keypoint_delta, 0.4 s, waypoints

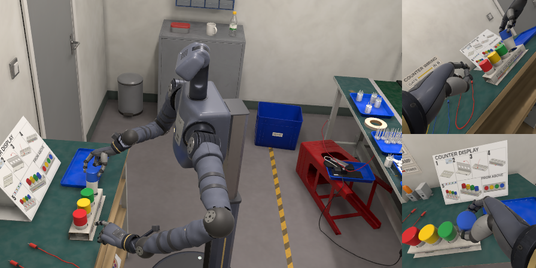R -393 1187 1527, -27 71 -65, -93 0 38, 48, tips 16 15 124, 24 77 126, 7 77 125, -11 42 56, -22 42 51. L -276 1220 1169, -52 79 32, 68 61 -40, 0, tips 33 -78 95, 29 -110 121, 5 -40 64, -10 -38 59, -22 -37 54. Base. Camera 1342, 4 53 85, 100 -7 0

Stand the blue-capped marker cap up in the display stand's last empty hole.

R500516502486500505514500495t502519497i499491499m500491497r500500500l501499501 L501500500t500501501m500500501r500500500l500500501 B500500500
